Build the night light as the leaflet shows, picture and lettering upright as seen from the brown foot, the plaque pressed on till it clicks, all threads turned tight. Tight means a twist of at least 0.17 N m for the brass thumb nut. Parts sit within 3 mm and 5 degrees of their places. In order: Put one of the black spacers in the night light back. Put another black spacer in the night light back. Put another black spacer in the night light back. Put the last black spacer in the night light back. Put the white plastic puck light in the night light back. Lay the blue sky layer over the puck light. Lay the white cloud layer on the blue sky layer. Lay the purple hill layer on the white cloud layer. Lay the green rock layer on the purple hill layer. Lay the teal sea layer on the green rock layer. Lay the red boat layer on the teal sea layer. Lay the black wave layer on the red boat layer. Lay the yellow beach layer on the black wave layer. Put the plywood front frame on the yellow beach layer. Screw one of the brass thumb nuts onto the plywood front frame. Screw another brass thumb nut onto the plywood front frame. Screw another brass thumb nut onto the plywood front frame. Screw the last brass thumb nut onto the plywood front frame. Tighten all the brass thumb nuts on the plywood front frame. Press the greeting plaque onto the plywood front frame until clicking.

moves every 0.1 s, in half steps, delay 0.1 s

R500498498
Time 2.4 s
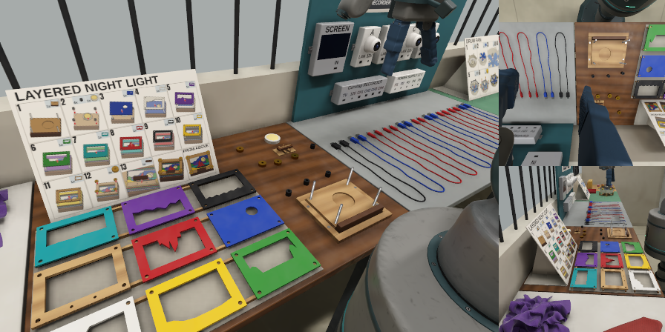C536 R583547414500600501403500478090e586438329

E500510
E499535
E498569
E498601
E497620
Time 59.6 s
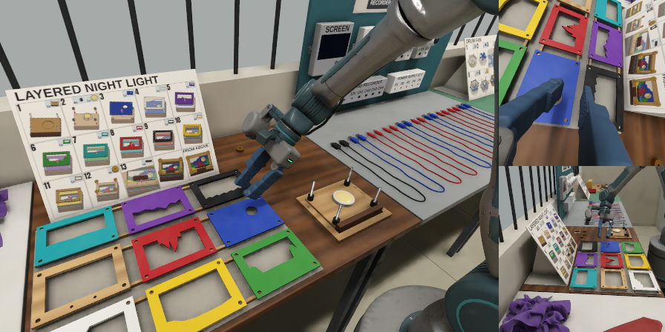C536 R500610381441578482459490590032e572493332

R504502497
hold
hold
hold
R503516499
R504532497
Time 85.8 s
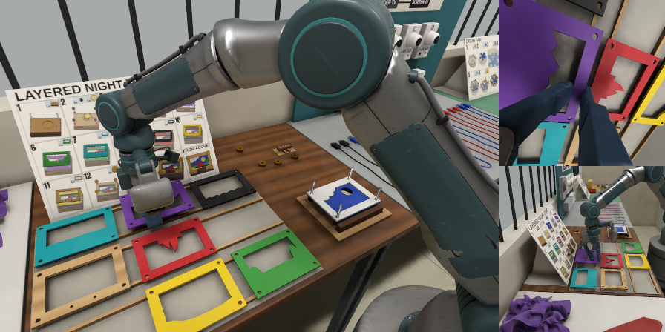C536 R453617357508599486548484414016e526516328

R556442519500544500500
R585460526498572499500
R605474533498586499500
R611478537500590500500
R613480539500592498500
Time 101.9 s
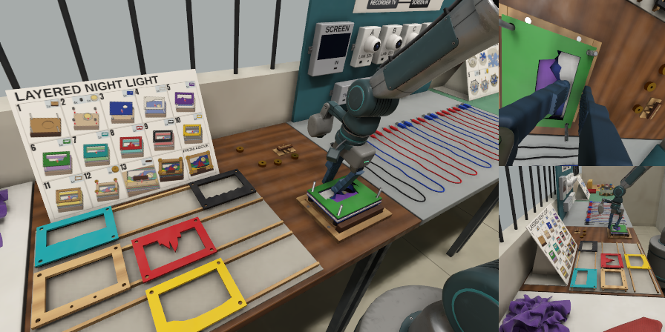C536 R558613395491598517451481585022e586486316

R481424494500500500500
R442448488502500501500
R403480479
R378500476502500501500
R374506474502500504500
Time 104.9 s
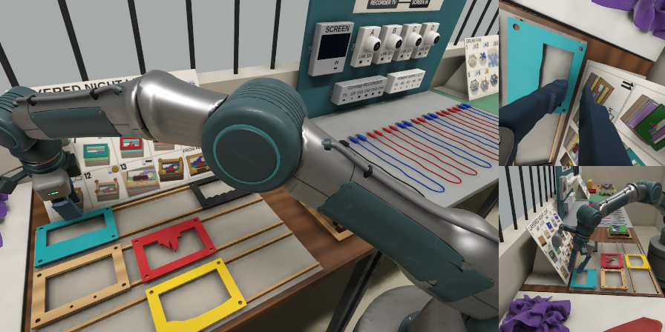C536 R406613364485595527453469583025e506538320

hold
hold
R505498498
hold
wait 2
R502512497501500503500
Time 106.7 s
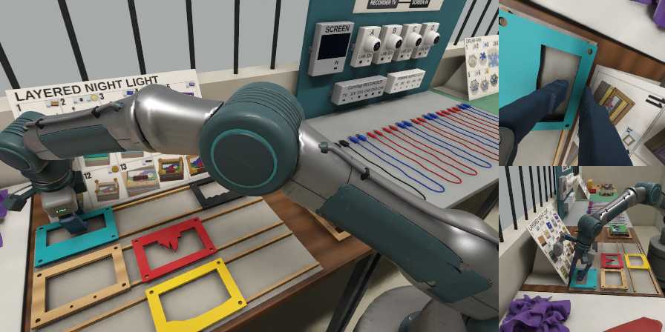C536 R406623364484595527453469583024e505539320

hold
hold
hold
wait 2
R503472499
R507450499
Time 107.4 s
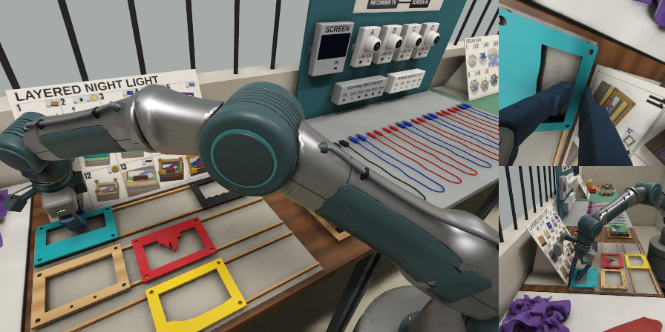C536 R406623364484595527453469583016e505539320

R536442506
R569454512
R599464519
R619474521500500500500
R629482525
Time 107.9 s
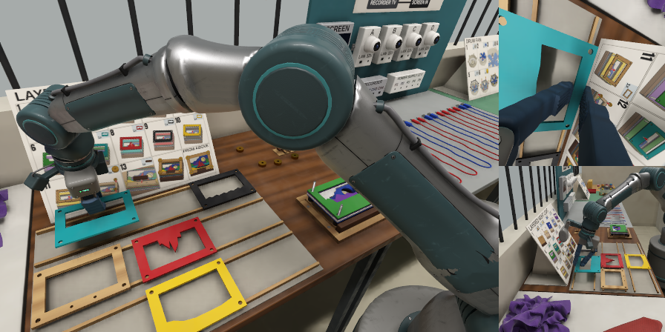C536 R421611367483595527453468583016e516523320

R629482525
R627482524
R627482524
R627482524
R627482524
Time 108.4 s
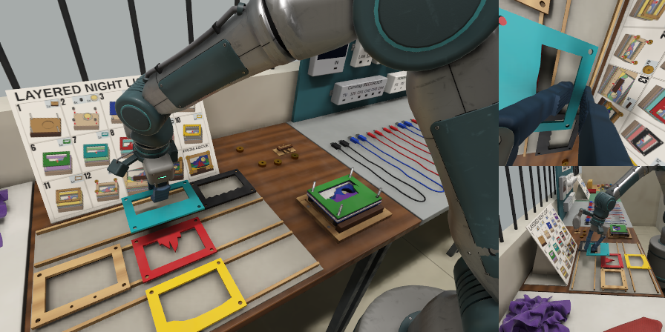C536 R454607374483595527453468582016e539503320

R627482524501500498500
R626482526
R626482526
R627482524
R627482524
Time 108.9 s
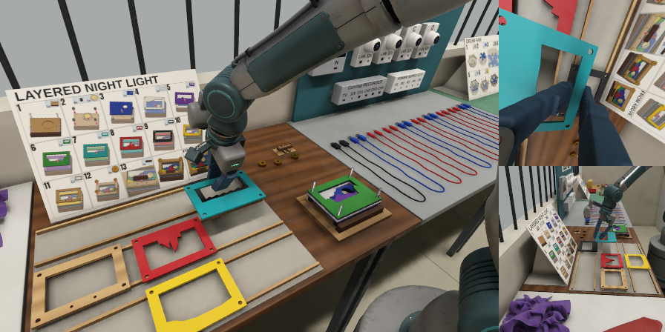C536 R487603381483595528453467582016e561491317

R627482524501502498500
R626482526
R626482526
R626482526
R626482525
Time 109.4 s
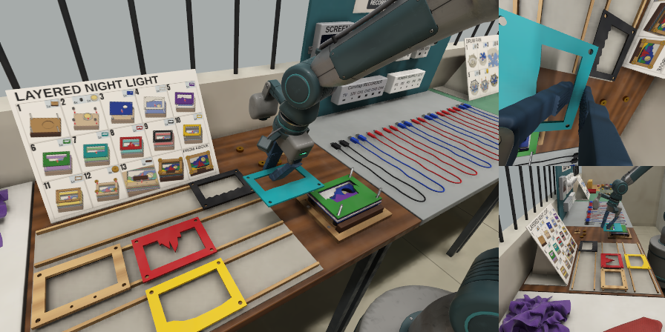C536 R520599387483594528454467582016e580486309

R626482525
R623482526
R615484524
R601490521
R566514514
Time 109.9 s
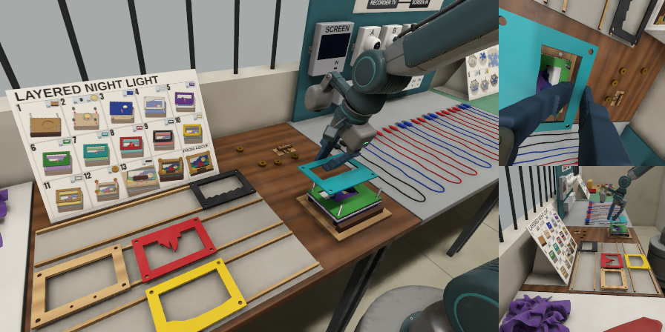C536 R552596393483594529454467582016e591484300

R533536507
R511534504
R503514502
hold
R499498497
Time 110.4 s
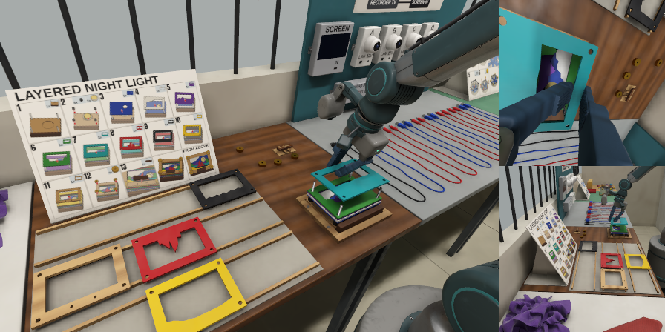C536 R559602395484594529454467582016e590484303

hold
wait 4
R498498499
hold
hold
hold
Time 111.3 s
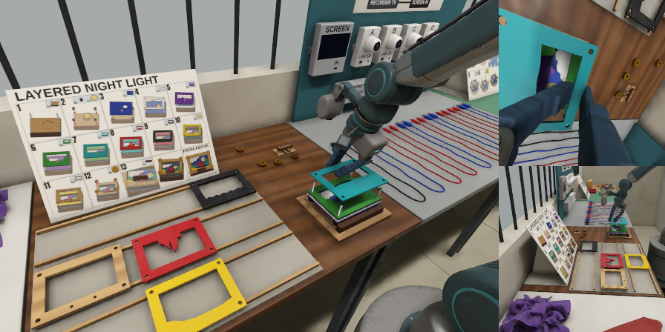C536 R558602395484594529454467582016e590484303

R502508497502500501500
R504518497503498502500
R504520497
R501516498
R501516498
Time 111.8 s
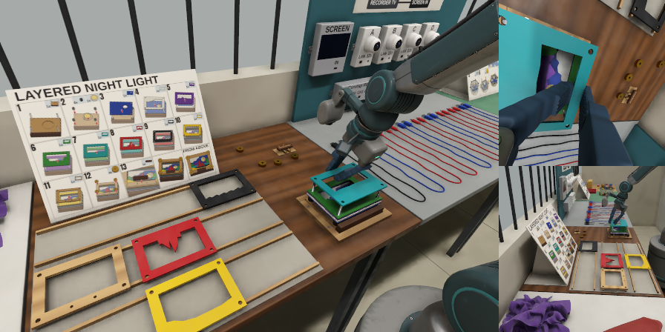C536 R559606395483594530453466581016e590485305

R501514498
hold
R499500497
hold
hold
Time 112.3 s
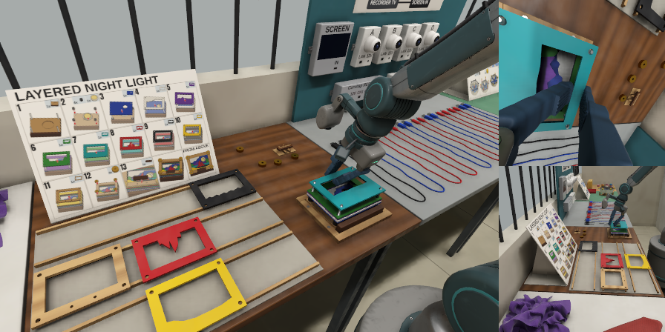C536 R559608395483594530453466581016e589485307

R501512498
R501526498
R501528498
R501518498
R501508498
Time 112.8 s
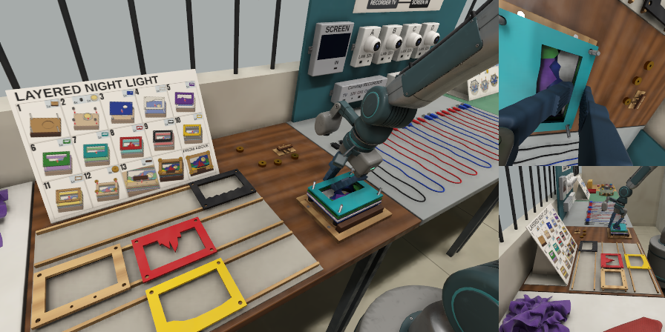C536 R559613395483594530453466581016e588485310

hold
hold
R501500498500500500510
R501500498500500500505
hold
hold
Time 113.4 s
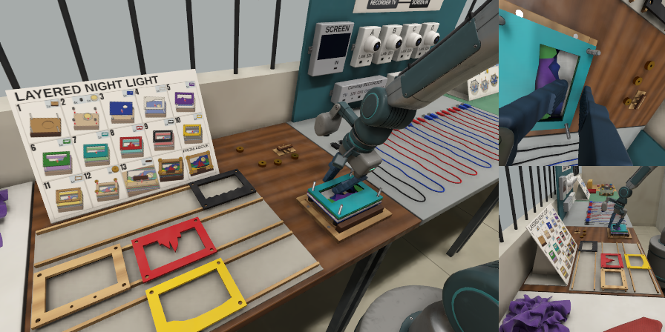C536 R559613395483594530453466582024e588485311

hold
hold
R500496500
R500492500
hold
R499494497
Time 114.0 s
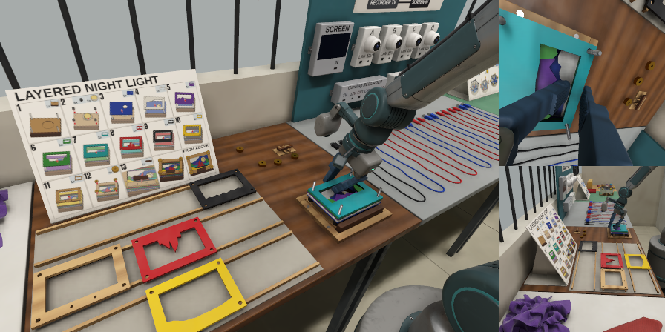C536 R559613395484594530453466582021e588485311

hold
hold
hold
R501474498
R501448498500500500503
R495428493500496500500
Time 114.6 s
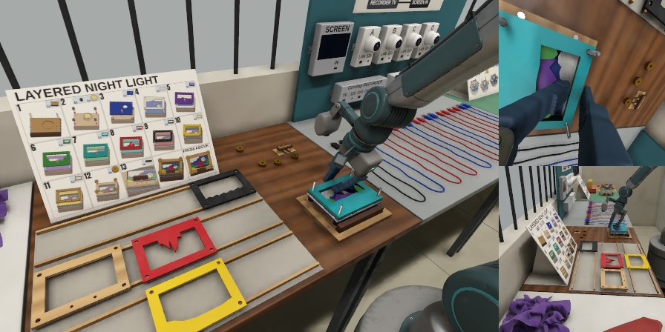C536 R559613395483594530453466582021e588485309

R485430487500488500503
R459452471498460499500
R437482454497430498500
R419502441495410496500
R413508434496404496500
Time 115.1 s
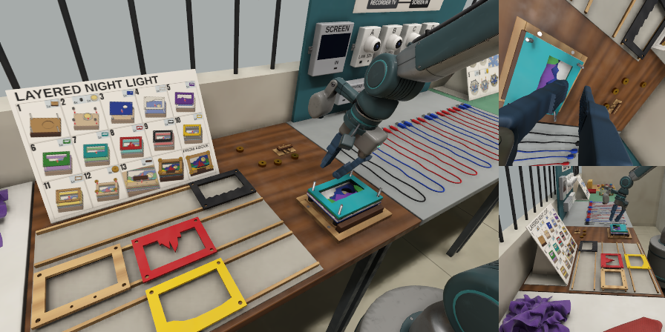C536 R551598389477594524432467566024e591484299

R411510430496404498500
R413510430497404497500
R413510430497402497500
R414508431498402498500
R416510432498404498500
